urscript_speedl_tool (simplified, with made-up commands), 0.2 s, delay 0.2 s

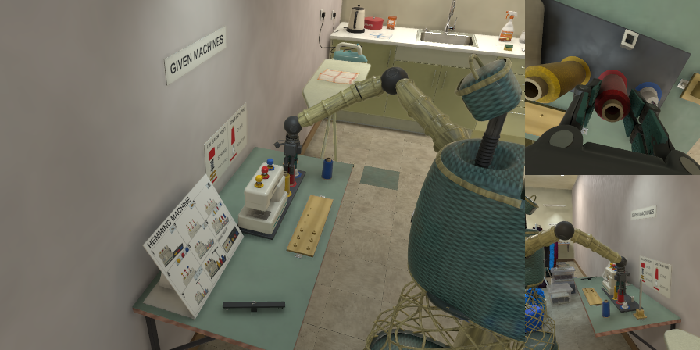R 155 1082 1779, -1 100 0, 30 0 95, 48. Base. Camera 1933, 1 54 84, 100 -2 0

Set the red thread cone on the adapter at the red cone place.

speedl(in_tool([0.000, 0.004, -0.009, 0.00, 0.00, 0.00]), a=5)
rq_move(122)
set_base([0.000, 0.000, 0.00])
